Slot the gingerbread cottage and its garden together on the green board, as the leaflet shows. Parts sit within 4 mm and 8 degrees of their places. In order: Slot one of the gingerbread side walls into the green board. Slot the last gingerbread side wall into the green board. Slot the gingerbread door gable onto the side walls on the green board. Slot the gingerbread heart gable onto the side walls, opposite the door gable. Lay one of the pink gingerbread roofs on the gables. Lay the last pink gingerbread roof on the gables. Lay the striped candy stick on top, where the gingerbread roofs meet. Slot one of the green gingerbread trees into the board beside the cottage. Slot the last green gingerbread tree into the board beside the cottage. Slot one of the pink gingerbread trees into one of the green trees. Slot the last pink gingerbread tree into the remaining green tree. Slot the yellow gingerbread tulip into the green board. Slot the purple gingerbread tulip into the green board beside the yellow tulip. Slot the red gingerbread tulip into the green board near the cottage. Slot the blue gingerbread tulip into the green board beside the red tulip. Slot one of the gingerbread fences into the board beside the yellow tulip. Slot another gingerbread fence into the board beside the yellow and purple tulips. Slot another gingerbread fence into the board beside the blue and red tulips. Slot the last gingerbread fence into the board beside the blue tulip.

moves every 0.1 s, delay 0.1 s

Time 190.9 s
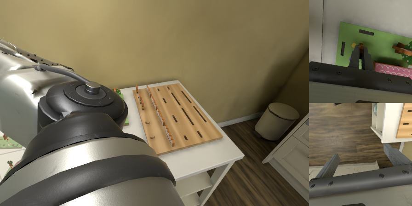C539 R577546277500600500457500590110e588502207 L401614364476597493473500596007e414515312 E564539

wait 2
L501500500500499500500
L501501499
L501502499
L501503499
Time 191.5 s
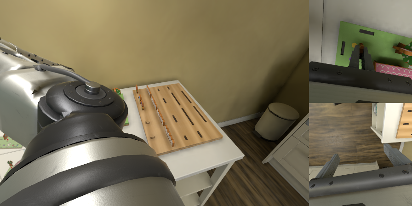C539 R577546277500600500457500590110e588502207 L401614364476597492472500596007e414515312 E564539

L501504500
L500505501
L499505501
L500505500
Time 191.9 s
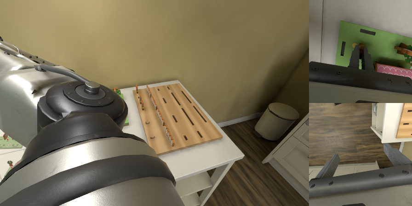C539 R576546277500600500457500590110e588502207 L402615364476597492472501596007e414516313 E564539

L500508500
L500510500
hold
L499502501
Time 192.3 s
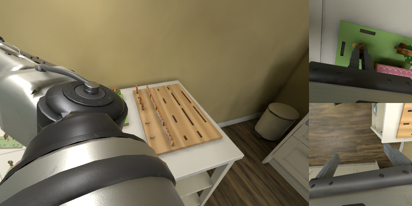C539 R576546277500600500457500590110e587502207 L401616364475597493472500596007e413517313 E564539

hold
L500502500
hold
hold
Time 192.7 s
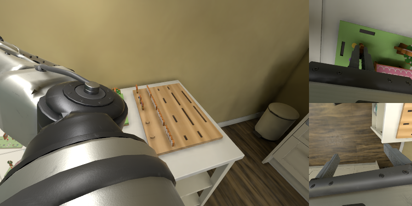C539 R577546277500600500457500590110e588502207 L401615364475597493472500596007e414516313 E564539

hold
hold
L500501499500500499500
L500501500500500498500
L500502500
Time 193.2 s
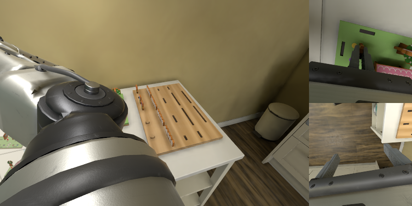C539 R577546277500600500457500590110e588502207 L401615364476597493472500596007e413516312 E564539

L501504500
L501506500
L501508500
L501510500
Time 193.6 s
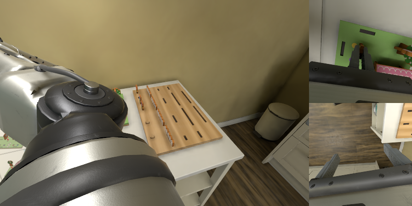C539 R576546277500600500457500590110e588502207 L401615364477597493472500596007e413517313 E564539

L501512500
hold
L500502501
hold
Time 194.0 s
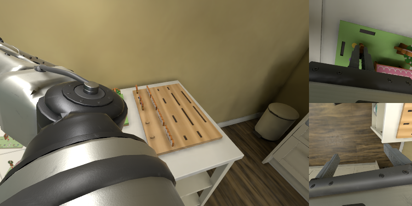C539 R576546277500600500457500590110e588502207 L401615364476597493472500596007e413517313 E564539

hold
hold
hold
hold
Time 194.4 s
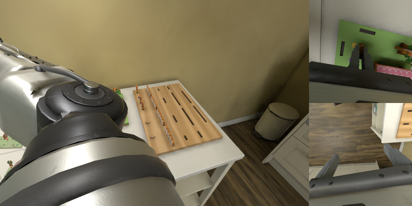C539 R577546277500600500457500590110e588501207 L402616364477597493472501596007e414517312 E564539

L500499499
L500498499
hold
L500501499
L500503499
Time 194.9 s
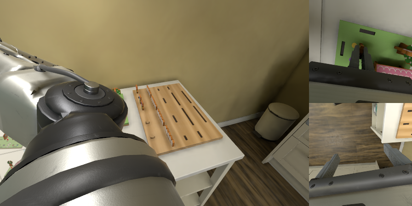C539 R577546277500600500457500590110e588501207 L401615364477597493472500596007e413516312 E564539

L500504499
L501505500
L501505500
L500504499
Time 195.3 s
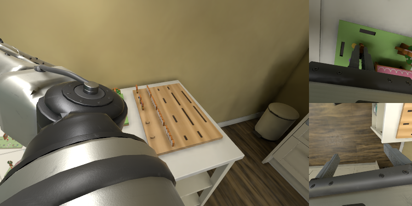C539 R577546277500600500457500590110e588502207 L402617364477597493472500596007e414517313 E564539

hold
hold
L500501499499500500517
hold
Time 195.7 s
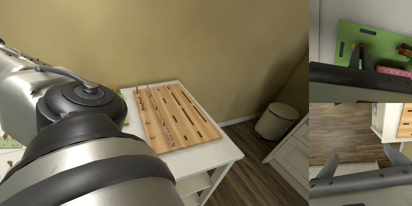C539 R577546277500600500457500590110e588502207 L401618364477597493472500596008e414518313 E564539

hold
hold
L500499501
L500490501
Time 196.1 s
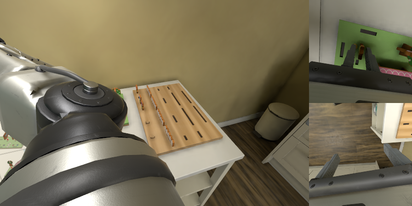C539 R577546277500600500457500590110e588502207 L401618364477597492472501596024e414518313 E564539

L500478501
L503467501
L508459502
L520460507
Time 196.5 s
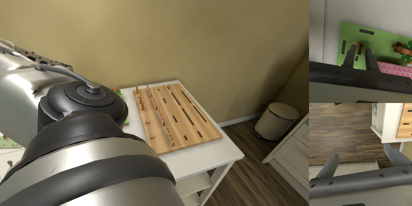C539 R577546277500600500457500590110e588502207 L403607364477597492472501596024e414511309 E564539

L532466511500501500500
L531478511500507499500
L522490508499514498500
L517496506498517497500
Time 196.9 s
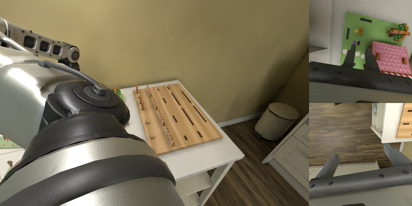C539 R576546277500600500457500590110e588502207 L414594368477597494479501598024e416506309 E564539

L517497506498518497500
L520498507499519497500
L522498508499519497500
L525498509498518497500
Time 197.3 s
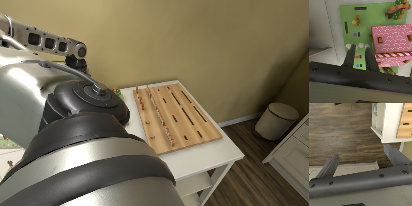C539 R577546277500600500457500590110e588502207 L422593371480598498508504600024e416506311 E564539

L528499510498518497500
L531500511499518497500
L533500511499518497500
L534500511498519497500
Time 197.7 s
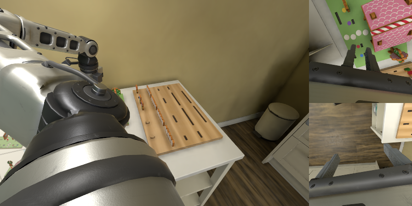C539 R577546277500600500457500590110e588502207 L435592375484599500535505594024e418509316 E564539

L534500511498519497500
L534500512499518497500
L534500512499518497500
L532500511499518497500
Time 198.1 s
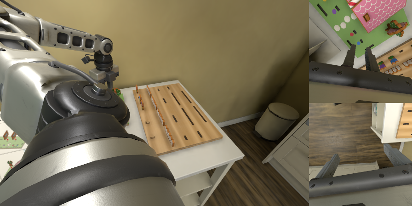C539 R577546277500600500457500590110e588502207 L451592380489599502560505580024e422512323 E564539

L531501510498518497500
L528501509498518496500
L525502508499518496500
L521503507499518497500
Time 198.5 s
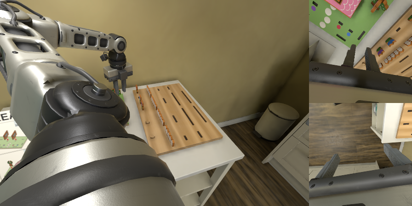C539 R577546277500600500457500590110e588502206 L464592385494600501580504560024e426516329 E564539

L519503506499519497500
L517503505499518497500
L516504505499517497500
L521510507499512498500
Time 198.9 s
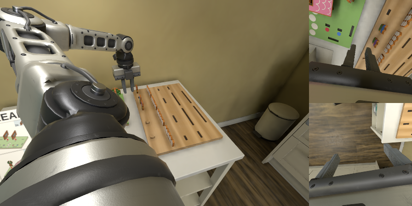C539 R577546277500600500457500590110e588502207 L472594387499600501594501535024e429520333 E564539

L529517509
L527525509500501500500
L520530507
L511526504
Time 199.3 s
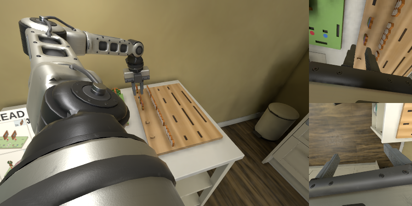C539 R576546277500600500457500590110e588502206 L483603391500600500596500527024e437526341 E564539

L504518501
L501510500
hold
hold
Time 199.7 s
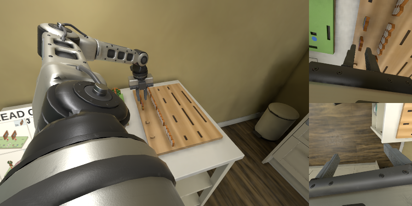C539 R577546277500600500457500590110e588502207 L485610391500600500596500527024e440527342 E564539

hold
L499510500
L499520500
L500521500
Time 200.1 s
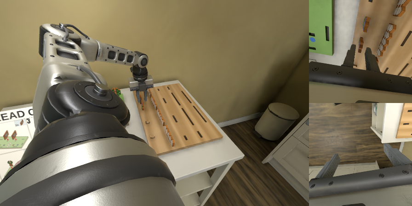C539 R577546277500600500457500590110e588502207 L485614391500600500596500527024e441528343 E564539

L500515501
L500508500
L500503500
hold
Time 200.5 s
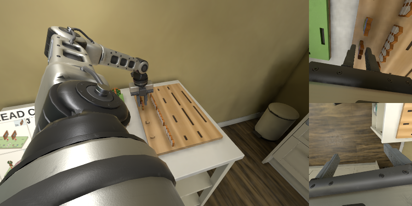C539 R577546277500600500457500590110e588502207 L485618391500600500596500527024e442529344 E564539

L500500500500500500476
hold
hold
hold
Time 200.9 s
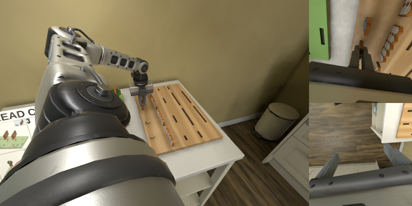C539 R577546277500600500457500590110e588502207 L485618391500600500596500527007e442529344 E564539

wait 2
L500490500
L498480500
L490471496
L482468493500499500500e478487484
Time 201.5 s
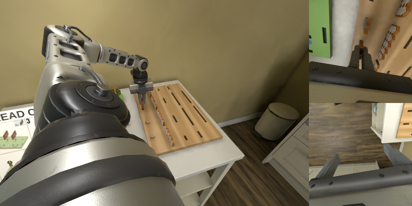C539 R577546277500600500457500590110e588502207 L484612391500600500596500527007e439526342 E564539

L476475492500496500500
L475486491500491500500
L479494492499486500500
L484497494499484500500
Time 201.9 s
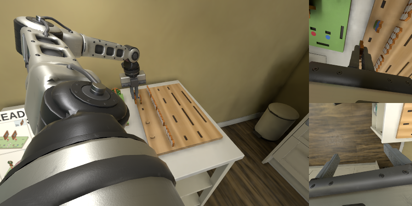C539 R577546277500600500457500590110e588502207 L474603388500600501593500537007e431521335 E564539

L485498495500482500500
L484498495500482500500
L481499494500482500500
L478500492500482500500
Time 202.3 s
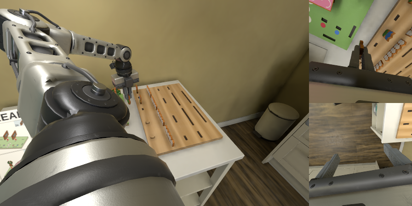C539 R577546277500600500457500590110e588502207 L467602385500600500580500560007e427518331 E564539

L475500491500482500500
L472500490499482500500
L471501490500482500500
L471501490500482500500
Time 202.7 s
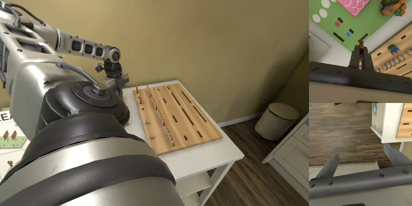C539 R577546277500600500457500590110e588502207 L455602381501600500560500580007e422514325 E564539

L472501490500482500500
L472501491500482500500
L471501491500482500500
L471500490499482500500
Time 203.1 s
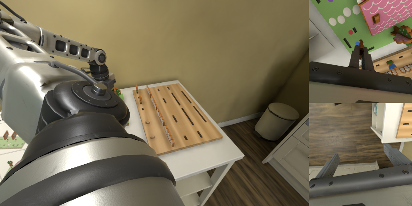C539 R577546277500600500457500590110e588502207 L442603377501600500535499593007e419511318 E564539

L472500490499482500500
L472501490500482500500
L473501491500482501500
L475501492500481500500
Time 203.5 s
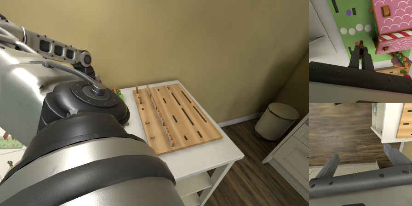C539 R577546277500600500457500590110e588502207 L430603373501600500508500600007e416509313 E564539

L479501493500482500500
L484502494500483500500
L486503495500485500500
L485505495500487500500
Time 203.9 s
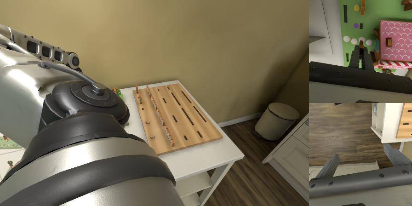C539 R577546277500600500457500590110e588502207 L421604370501600500481500598007e415509310 E564539

L482512494500493500500
L481519494
L488519496
L496515499
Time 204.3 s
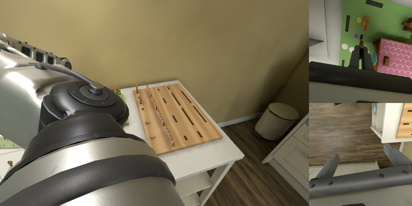C539 R577546277500600500457500590110e588502207 L414610367501600500472500596007e413513309 E564539

L499509500
L500505500
hold
L500501500500499500500
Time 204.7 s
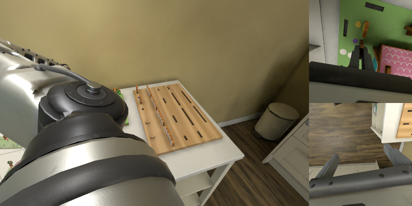C539 R577546277500600500457500590110e588502207 L413614367501600500473500596007e413514310 E564539

hold
hold
hold
L501500500
L502500500
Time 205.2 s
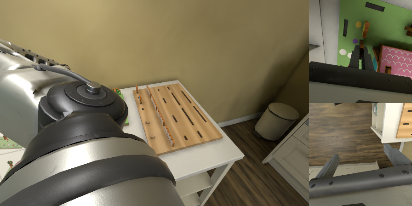C539 R577546277500600500457500590110e588502207 L413614367501600500472500596007e413514310 E564539

L503502501
L502503501
L500504500
L499505500
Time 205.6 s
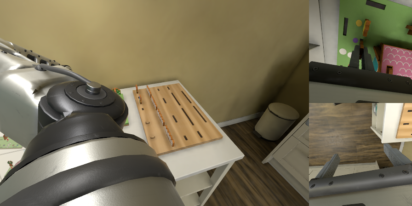C539 R577546277500600500457500590110e588502206 L414615367501600500472500596007e414515311 E564539

L500505500
L501505500
L501507500
L500508500500501499500
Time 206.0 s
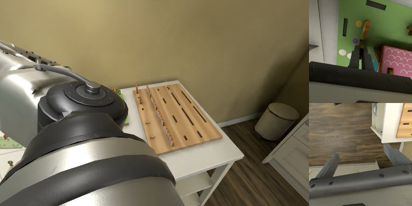C539 R576546277500600500457500590110e588502207 L414616368500600500472500596007e413515312 E564539

L500509500
hold
L499502501500500500500
L500502501
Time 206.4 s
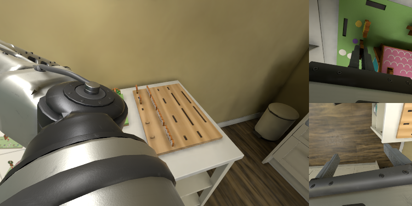C539 R577547277500600500457500590110e588502207 L414616368501600500472500596007e413515311 E564539

hold
hold
hold
hold
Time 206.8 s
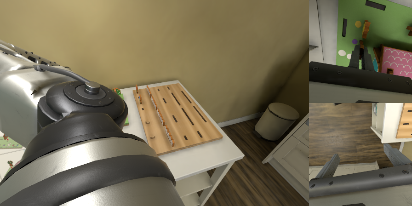C539 R577546277500600500457500590110e588502207 L414616368501600500472500596007e413515311 E564539

hold
L501499499
L501499500501500499500
L501500500
L500502500
L500504500
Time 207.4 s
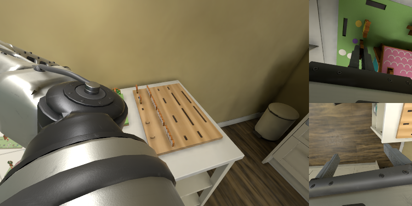C539 R577546277500600500457500590110e588502207 L414616367501600501472499596007e413515311 E564539

L501505501
L502506501
L502505500
L502503500
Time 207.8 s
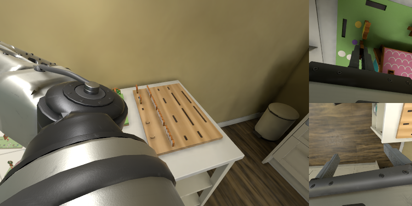C539 R577546277500600500457500590110e588502207 L414618367501600501472499596007e413516312 E564539

hold
hold
L502501501500501500517
hold
hold
